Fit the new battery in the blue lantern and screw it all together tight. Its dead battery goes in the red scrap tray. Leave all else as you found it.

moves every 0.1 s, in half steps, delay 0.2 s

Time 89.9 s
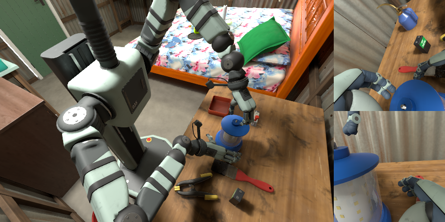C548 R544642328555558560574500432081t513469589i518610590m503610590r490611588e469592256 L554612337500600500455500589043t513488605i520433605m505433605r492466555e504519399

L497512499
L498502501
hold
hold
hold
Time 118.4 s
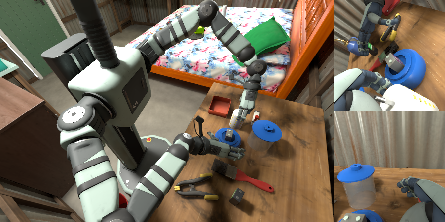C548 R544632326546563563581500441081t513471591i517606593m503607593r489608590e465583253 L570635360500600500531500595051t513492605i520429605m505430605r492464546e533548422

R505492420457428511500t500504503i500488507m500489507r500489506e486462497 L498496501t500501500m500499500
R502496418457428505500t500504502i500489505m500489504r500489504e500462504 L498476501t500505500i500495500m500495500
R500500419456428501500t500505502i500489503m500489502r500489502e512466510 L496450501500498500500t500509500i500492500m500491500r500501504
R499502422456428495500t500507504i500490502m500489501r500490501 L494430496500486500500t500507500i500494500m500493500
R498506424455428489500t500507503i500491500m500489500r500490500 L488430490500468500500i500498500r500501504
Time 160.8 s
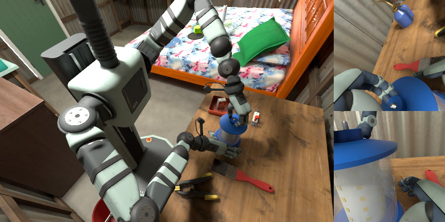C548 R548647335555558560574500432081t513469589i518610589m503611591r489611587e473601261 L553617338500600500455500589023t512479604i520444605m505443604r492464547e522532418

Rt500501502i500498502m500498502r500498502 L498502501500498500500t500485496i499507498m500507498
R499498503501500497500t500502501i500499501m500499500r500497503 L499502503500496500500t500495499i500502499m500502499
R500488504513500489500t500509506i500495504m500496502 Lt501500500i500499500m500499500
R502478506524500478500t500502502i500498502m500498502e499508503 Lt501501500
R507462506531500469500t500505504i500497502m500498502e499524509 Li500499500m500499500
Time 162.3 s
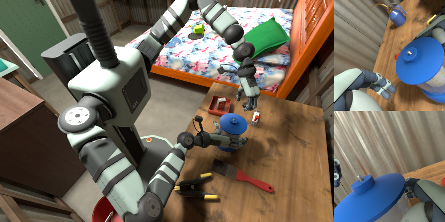C548 R552633339565526571574500433081t513472592i518607593m503608594r489608590e475603264 L567615357500600500471500596044t512489604i520433605m505433605r492466553e523535433

L562572588500520500500
L561576586500520500500
L556578577499522498500
L543572559499520498500
L528558541500516500500
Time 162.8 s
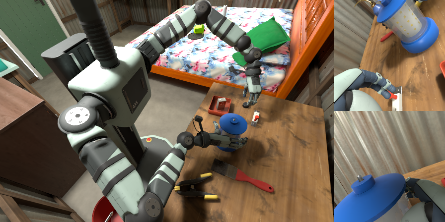C548 R552633339565526571574500433081t513472592i518607593m503608594r489608590e475603264 L585634381500600500491500600044t512489604i520433605m506433605r492466555e531551439

R496498500 L511532519
hold
L497498499
hold
hold
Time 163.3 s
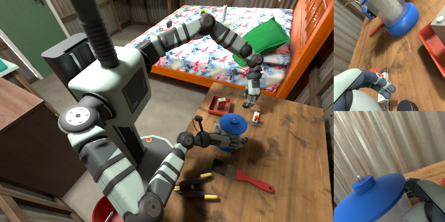C548 R552633339565526571574500433081t513472592i518607593m503608594r489608590e475603264 L592646391500600500502500600044t512489604i520433605m506433605r492466555e536563437

hold
hold
L497496497
hold
L497496497
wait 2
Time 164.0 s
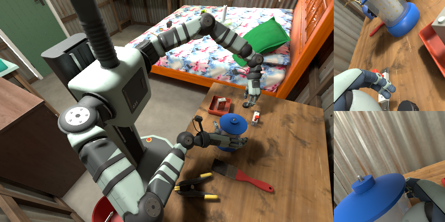C548 R552633339565526571574500433081t513472592i518607593m503608594r489608590e475603264 L592646391500600500502500600044t512489604i520433605m506433605r492466555e536563436

hold
L501524502
L504546505
L503538503
hold
hold
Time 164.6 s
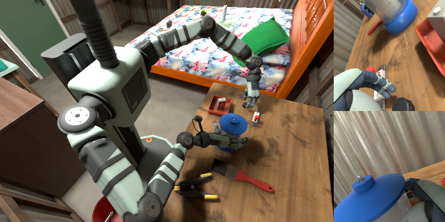C548 R552633339565526571574500433081t513472592i518607593m503608594r489608590e475603264 L593651391500600500502500600044t512489604i520433605m506433605r492466555e537567435

hold
hold
hold
Rt500502502i500494504m500496503r500497503 Lt500496500i500503500m500504500
Rt500506504i500491506m500492505r500493505 Lt500495500i500505500m500505500
Rt500509507i500489508m500489507r500490507 Lt500495500m500505500
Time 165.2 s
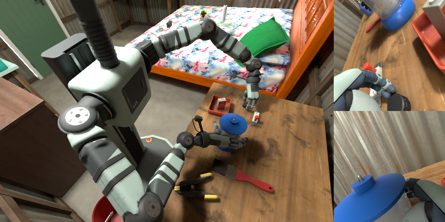C548 R552633339565526571574500433081t513472592i518607593m503608594r489608590e475603264 L593653391500600500502500600044t512489604i520433605m506433605r492466555e537568435

Rt500509506i500489507m500489507r500489507 Lt500496500i500505500m500505500
Rt500507505i500488507m500489507r500489507 Lt500496500i500505500m500505500
Rt500505503i500488504m500489504r500489505 Lt500496500i500505500m500505500
Rt500505503i500498501m500488502r500489503 Lt500496500i500505500m500506500
Rt500501501m500489501r500489501 Lt500501500i500505500m500501500
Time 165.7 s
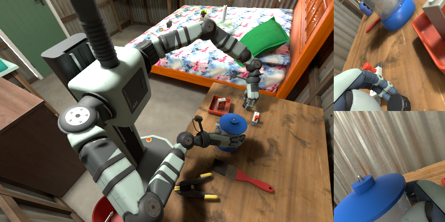C548 R552633339565526571574500433081t513482599i518593603m503594603r489595599e475603264 L593653391500600500502500600031t513483604i520439605m506440605r492466555e537568435

Rt501493495m500489500r500489500 Lt501490498i499504499m499505498r500500499
Rt501505501i500494502m500499500r501500500 Lt502479494i499508497m499509496r500500497
Rt501524506i500489503m500498500r500499500 Lt503470490i498511496m499513494
Rt500537508i499484504m500496501r500498500 Lt503472490i499512496
R498500501t500534505i499485503m500491500r500496501 L494482496500498500500i498514496m500514494r500500498
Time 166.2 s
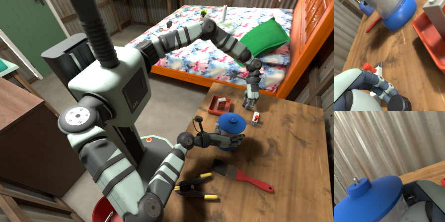C548 R552633339565526571574500432081t513480599i518590604m503582605r489582602e475603264 L593653391500600500502500600026t513481604i520443605m505443605r492466554e537568435

R500504500t500530504i500483503m500489500r500494501 L490456491500492500500t502473491m500514495r500500498
Rm500488500r500493501 L477430472502482499500i498514496r500500498
R498504501t499529503 L457416447502472499500
Rt498529503i499485503 L443412427502466499500t502473490r500500498e464422518
L436414419500466500500
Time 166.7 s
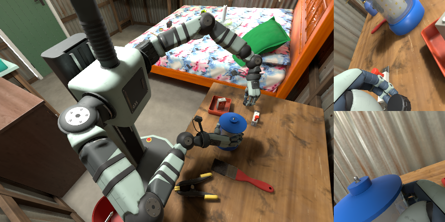C548 R552633339565526571574500433081t514489603i518586605m503585605r489585602e475603264 L591645388500600500496500600024t513480604i520443605m505444605r492466551e535560437

L435416415500466500500
L434418413500466500500r500499498
L433422412502466499500
Rt497528503r501493501 L432426412502466499500
L431430410500466500500
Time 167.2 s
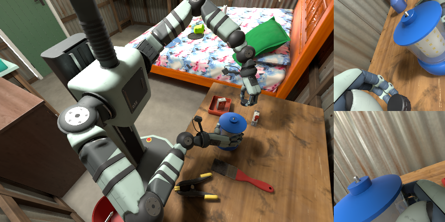C548 R552633340565526571574499433081t513489603i518587605m503585605r489585602e475603264 L575623367500600500465500594024t513480604i520443605m505444605r492466548e525541438

L431432410500462500500t501473490r499499499
L438448418500462500500e469454422
L449472431499462498500e476468424
L467490457499472498500
L485498482500486500500
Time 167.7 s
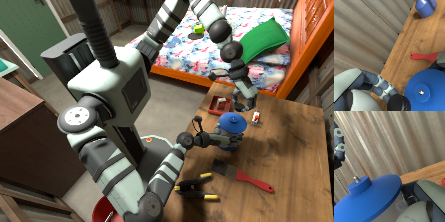C548 R551633339565526571574499433081t513489603i518587605m504585605r490585602e475603264 L557605344500600500437500577024t512480604i520443605m505444606r491464547e516526422

Rt496527503m500488501 L495498498
hold
hold
hold
L501500502
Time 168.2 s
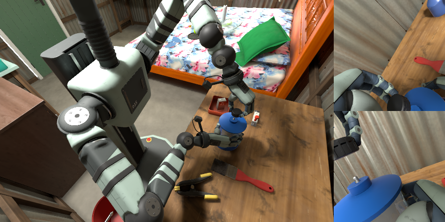C548 R552633339565526571574500433081t513489603i518587605m504585605r490585602e475603264 L552604338500600500427500569024t512480604i520443605m505443606r491464546e514523415

hold
L499500503
L499500503
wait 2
Rt496526503 L500520504
L501540508
L502542506
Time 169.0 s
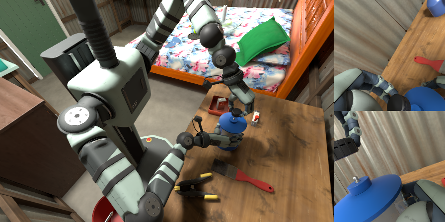C548 R552633339565526571574500433081t513489603i518587605m504585605r490585602e475603264 L553604339500600500427500569024t512480604i520443605m505443606r491464546e514523415

L501528502
L498512501
hold
hold
L498502501500546500500t502475491i498513496m500513494
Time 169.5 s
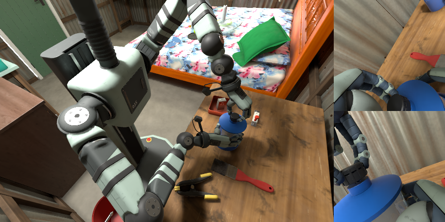C548 R552633339565526571574500433081t513489603i518587605m504585605r490585602e475603264 L553612339500600500427500569024t512480604i520443605m505444606r491464546e517526414

Rt495525503i499484503m501488500r500492502 L498502501501592502500t502476492i498512496
L501502502499610503500t502477493i499511497m500512495
L500502500499612503500t502478493
Rr500493501 L498500501501614502500m500511496
L498500501501614502500i498510497
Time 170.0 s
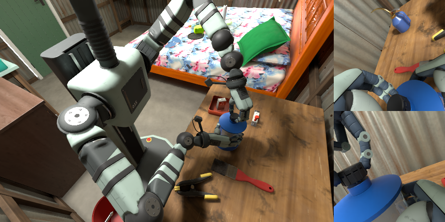C548 R552633339565526571574500433081t512489603i518586605m504585605r490585602e475603264 L553612340500600500470500595024t512480604i520443605m505444605r491464546e522531422

L500500500499614503500t501479494
L500498500498604501500
L498500501500566500500
L498500501500526500500
hold
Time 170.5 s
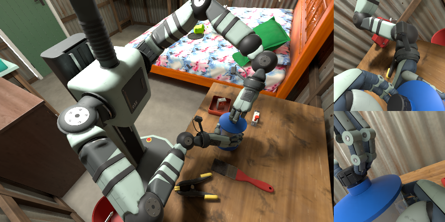C548 R552633339565526571574500433081t512488603i518586605m504585605r490585602e475603264 L553612340500600499565500576025t512480604i520443605m505444605r491464546e528540410

Rt496524503m499488500
Lt501484496i499508498m500508497
L500498500502498499500t500495499i500503499m500503499
L500500500502496499500t500501500i500499500m500499500
L498500501500496500500
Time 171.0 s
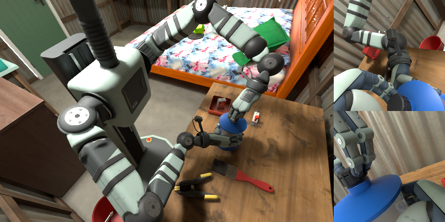C548 R552633339565526571574500433081t512488603i518586605m504585605r490585602e475603264 L553612340500600500573500568025t512481604i520443605m505444605r491464546e529541408

Lt500501500i499499500m500499500
hold
Lt500503500i500497500m500497500
Lt500506500i500493500m500492500r500501503
Lt500507500i500491500m500491500r500501504
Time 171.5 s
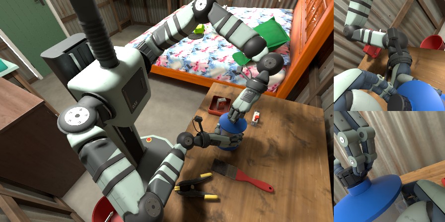C548 R552633339565526571574500433081t512488603i518586605m504585605r490585602e475603264 L553612340500600500572500569029t513483604i520440605m505441606r491464546e529540408

Lt500505500i500494500r500501504
Lt500502500i500498500r500501505
Lr501501504
Lr501501504
Rt497523503 L497498499
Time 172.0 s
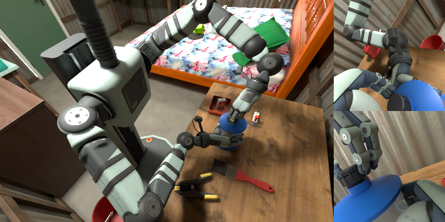C548 R552633339565526571574500433081t512488603i518586605m504585605r490585602e475603264 L553612340500600500572500569045t512489604i520432605m505432606r491466551e529540408

L489494493
L482492485500498500500
L488494479500490500500
L501498474500482500500
L502500471500478500500t500495500
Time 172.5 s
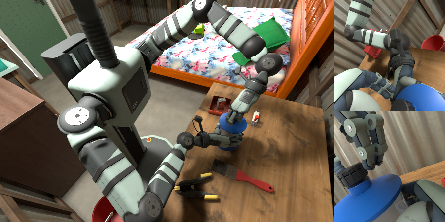C548 R552633339565526571574500433081t512488603i518586605m504585605r490585602e475603264 L551611338500600500571500571047t512492604i520432605m505432606r492467555e528540408

L495500470499476498500t500493500
L486498473499476498500t501491500
L479498482500476500500t503490500
L475500496500476500500t506491500e499494520
L477500506500476500500t508494500
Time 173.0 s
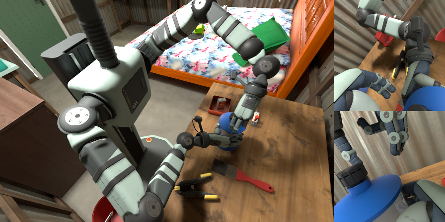C548 R552633339565526572574500433081t512488603i518586605m504585605r490584602e475603264 L551611330500600500555500583047t508492604i520432605m505432606r492467555e528539407

L483500517500474500500
L491500522500474500500t507503501
L501502525500474500500t504506501
L512502526500474500500t502508501
L521500522500476500500t499510501
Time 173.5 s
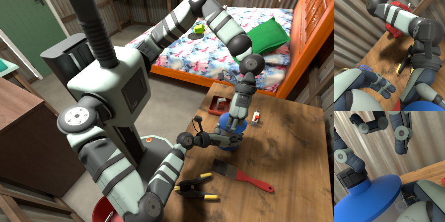C548 R552633340565526571574500433081t512488603i518586605m504585605r490584602e475603264 L547611332500600500536500593035t516480604i520432605m505432606r492467555e526536413

L530500517500476500500t496510501
L532500507500476500500t494509500
L533500496499476498500t492506500
L529500485499476498500t491502499
L522500479500476500500t492497500
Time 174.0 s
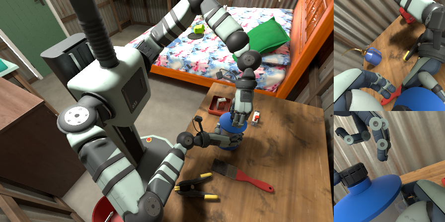C548 R552633340565526571574500433081t513488603i518586605m504585605r490584602e475603264 L553611336500600500514500599049t518493605i520432605m505432606r492467555e526536418

L512500474500476500500t495494500
L501498474499476498500t498492500
L492498477499476498500t501491500
L483498483500476500500t504491500
L476500492500476500500t507492500
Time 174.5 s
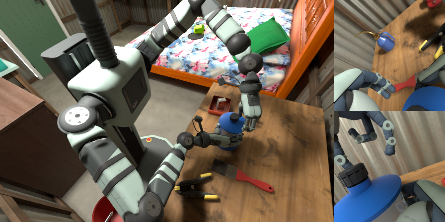C548 R552633339565526571574500433081t513488603i518586605m504585605r490584602e475603264 L557612332500600500495500600051t506495604i520432605m505432606r492467555e526536415

L475500503500476500500t510496501
L480500516502474499500t511501501
L488500526502474499500t509506502
L497502531500474500500t505510501
L508502533500474500500t501512501
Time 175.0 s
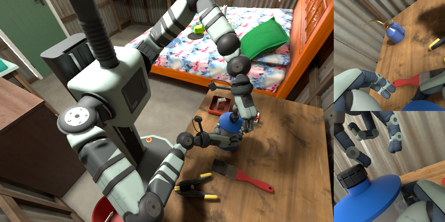C548 R551633340565526572574500433081t513488603i518586605m504585605r490584602e475603264 L552611330500600500471500596034t514478603i520432605m505432606r492467555e523532414

L517502530500476500500t497511501e501502515
L526500525500476500500t494509501e503504508
L531502514502476499500t493506500e503504497
L533500503501474497500t492501500
Rm500488501r500492501 L529500492499476498500t492496500
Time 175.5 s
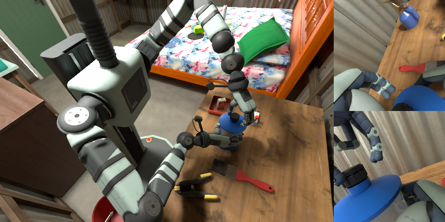C548 R552633340565526571574500433081t513488603i518586605m504585605r490584602e475603264 L555612337500600500453500588048t520493605i520432605m505432606r492467555e522531418

L524498485499476498500t494493500
L514498480500476500500t497490500
L502498478500476500500t501489500
L492498479499476498500t504490500
L484498485499474498500t507493500
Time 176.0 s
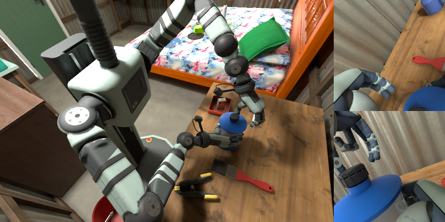C548 R552633339565526571574500433081t513488603i518586605m504585606r490584602e475603264 L562612335500600500433500574049t506494604i520432605m505432606r492467555e522531413

L476500494500474500500t509497501
L474500503500476500500t510503501
L476500515500476500500t507507502
L481500524500474500500t504511501
L491502533502474499500t500513501
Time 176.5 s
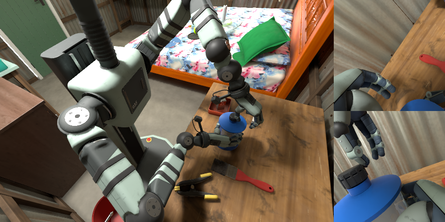C548 R551633340565526572574500433081t513488603i518586605m504585606r490584602e475603264 L558612332500600500419501558033t515477603i520432605m505432606r492467555e519529405

L496502536502478499500t496513501
L490506531502486499500t493511501
L481506524500494500500t492507500
L483504513t493501500
Lt497496500
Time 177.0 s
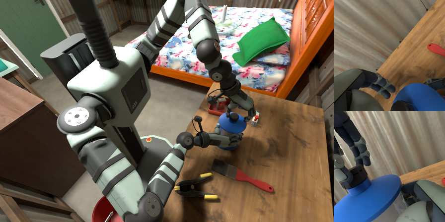C548 R551633340565526571574500433081t513488603i518586605m504585606r490584602e475603264 L555613339500600500410500543049t516493605i520432605m505432606r492467555e516526405

Lt499495500
hold
L500498500
L509496495t500499500
L518494491t500499500
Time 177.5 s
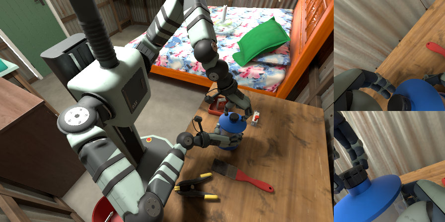C548 R551633340565526572574500433081t513488603i518586605m504585606r490584602e475603264 L553613340500600500410500543045t513490605i520432605m505432606r492467555e515525406

L521496499
L521498510
L523498511t500496500
L527498505t499493500
L525498493
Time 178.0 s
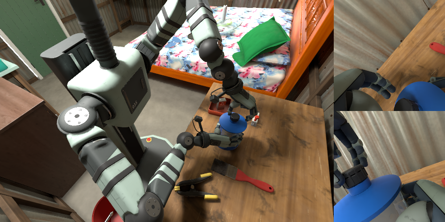C548 R552633339565526571574500433081t513488603i518586605m504585606r490584602e475603264 L557612340500600500410500543049t513494605i520432605m505432606r492467555e516526406

L519500482t501491499
L510498475t503491499
L500498472t506492500
L488500473t507495500
L478502476t508500501
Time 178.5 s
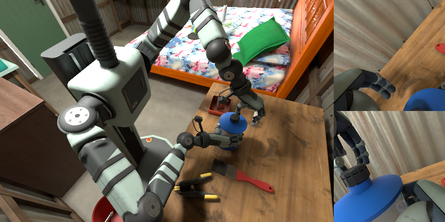C548 R552633339565526571574500433081t514488603i518586605m504585606r490584602e475603264 L563612337500600500410500543041t507486603i520432605m505432606r492467555e518528404

L470500483t508504501
L465500492t505507501
L462500506t502509501e497496503
L464500518500502500500t498506500
L474502535t496503500
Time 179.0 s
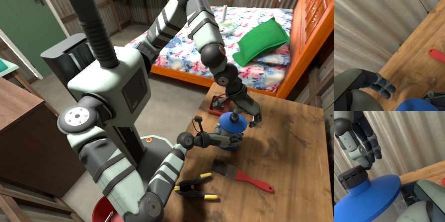C548 R552633339565526571574500433081t513488603i518586605m504585606r490584602e475603264 L557612333500600500410500543040t517485604i520432605m505432606r492467555e516528400

L486504543
L494504530
L498502511
hold
hold
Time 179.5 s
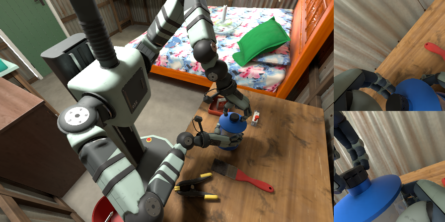C548 R552633340565526571574500433081t513488603i518586605m504585606r490584602e475603264 L552613340500600500410500544044t513489604i520432605m505432606r492467555e516526406

Lt500496500i500503500m500504499
Lt500495500i500505500m500506499
Lt500495500m500505500
Lt500496500i500505500m500504500
Lt500496500i500505500m500504500
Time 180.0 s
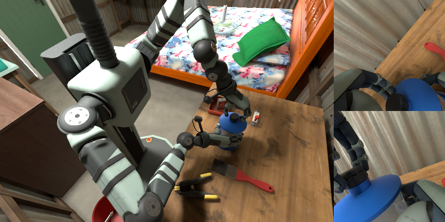C548 R552633339565526571574500433081t513488603i518586605m504585606r490584602e475603264 L552613340500600500410500544037t513485604i520436605m505436605r492467555e516526406

Li500505500m500505500
Lt499497500i500502500m501500500
Lt499496500i500499500m500499500
hold
Lt500497499i500504499m500504499
Lt501487497i499510498m500510498r500499498
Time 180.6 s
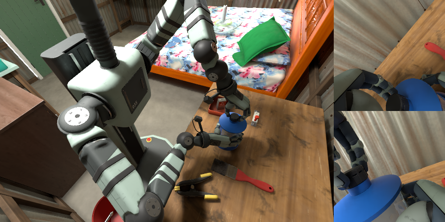C548 R552633339565526571574500433081t513488603i518586605m504585606r490584602e475603264 L553613340500600500410500544029t513481604i520440605m506439605r492467555e516526406

Lt502477492i499515496m499514495r500500497
L498500501500522500500t503475491i498515496m499514495
L496500501501560502500t503474490i498515496m499514495r500500498
L497500503499588503500r500500498
L499500503499598503500t501482495i499510498m500510497r500500498
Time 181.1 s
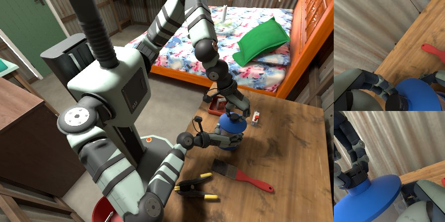C548 R552633339565526571574500433081t513488603i518586605m504585606r490584602e475603264 L552613340500600500416500554024t513478604i520442605m505441605r492466552e516526408

L498500501500598500500t501481494i499511497r500500498
L497500499500598500500t501482495r500500498
L497500499499600503500t502479493m500511496r500500498
L497498499499600503500t502480494m500510497r500499498
L497498499500598500500
